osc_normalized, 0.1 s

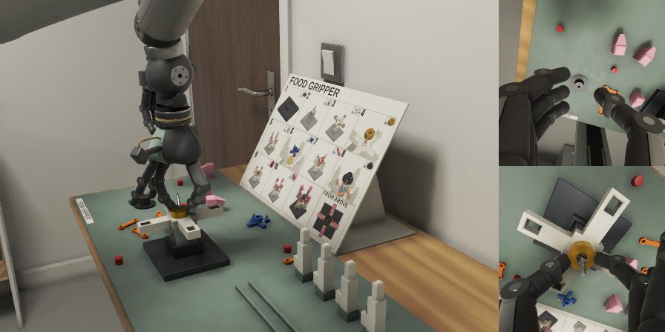R 431 3 110, 0 0 -100, -56 83 0, 24, tips 0 -22 144, 23 90 140, 0 20 145, -23 86 141. L 501 295 179, 0 1 -100, 27 -96 -1, 28, tips 0 24 145, 23 -22 146, 0 -22 146, -23 -21 146. Base. Camera 172 -856 479, 40 86 -32, 90 -43 -4

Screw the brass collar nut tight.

[-0.004, -0.001, 0.000, 0.000, 0.002, -0.126, 0.84, 0.000, -0.031, 0.025, 0.000, 0.000, 0.000, 0.000, 0.043, 0.037, 0.000, 0.000, 0.000, 0.000, 0.000, 0.000, 0.000, 0.000, 0.000, 0.56, 0.000, 0.000, 0.000, 0.000, 0.000, 0.000, 0.000, 0.000, 0.000, 0.000, 0.000, 0.000, 0.000, 0.000, 0.000]
